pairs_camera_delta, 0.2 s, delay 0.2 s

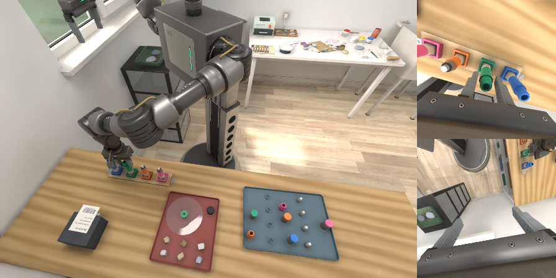R -462 -419 729, -4 58 82, -23 79 -57, 110. L -386 119 870, 1 63 78, -100 -3 4, 37. Base. Camera 1646, -2 -63 -78

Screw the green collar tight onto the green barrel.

R: position x=+0 y=+0 z=+0 | L: position x=+0 y=+0 z=+0 rotation rx=-0.8 ry=-32.9 rz=-40.5 | base forward=+0 left=+0 turn_left=+0.0
